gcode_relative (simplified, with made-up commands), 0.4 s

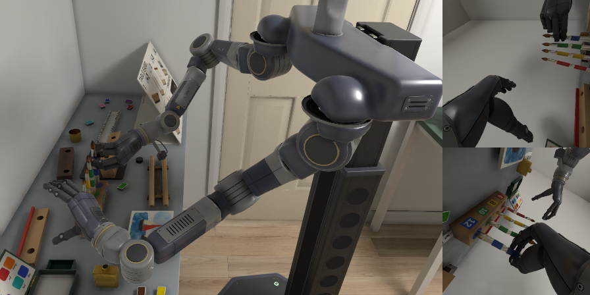R 581 -165 139, 97 -11 -22, 11 99 -4, 10, tips 14 34 124, 24 59 125, 6 58 125, -10 43 56, -22 41 51. L 632 103 179, 88 -32 -34, -3 69 -72, 96, tips 15 12 123, 21 -106 124, 4 -106 125, -13 -107 122, -28 -104 102. Base. Camera 410 777 788, -17 -82 -54, -98 16 7

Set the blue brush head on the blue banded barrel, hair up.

T1 G91 G1 X3.3 Y-3.5 Z-5.4 A0.0 B0.0 C0.0 S0.0
T1 M100 (thumb) 1.5 7.7 -4.1
T1 M100 (index) -0.7 -4.2 -2.0
T1 M100 (middle) -0.1 -4.5 -2.9
T2 G91 G1 X0.0 Y0.3 Z-0.1
